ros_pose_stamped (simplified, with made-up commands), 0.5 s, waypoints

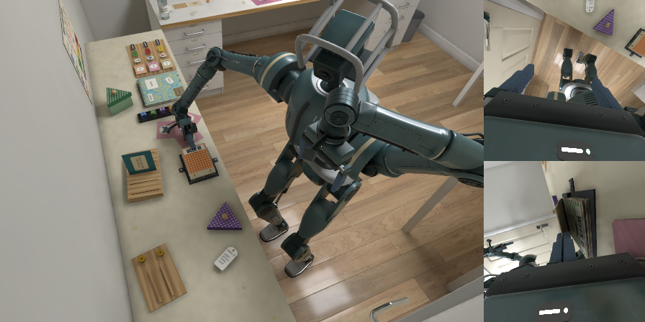R 371 -363 49, 20 96 -21, -4 -21 -98, 1. L 279 215 481, 0 0 -100, 0 -100 0, 110. Base. Camera 706 493 1114, -35 -50 -79, -83 55 2
right_pose: {position: {x: 0.3708, y: -0.3628, z: 0.0493}, orientation: {x: -0.775, y: 0.079, z: -0.062, w: 0.624}}
right_gripper: {position: 0.0008}
left_pose: {position: {x: 0.2787, y: 0.2153, z: 0.4810}, orientation: {x: 1.000, y: 0.000, z: 0.000, w: 0.000}}
left_gripper: {position: 0.1100}
base: {forward: 0.0000, left: 0.0000, turn_left: 0.000}

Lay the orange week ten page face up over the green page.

right_pose: {position: {x: 0.3706, y: -0.3627, z: 0.0484}, orientation: {x: -0.774, y: 0.080, z: -0.064, w: 0.624}}
right_gripper: {position: 0.0408}
left_pose: {position: {x: 0.2790, y: 0.2155, z: 0.4813}, orientation: {x: 1.000, y: 0.000, z: 0.000, w: 0.000}}
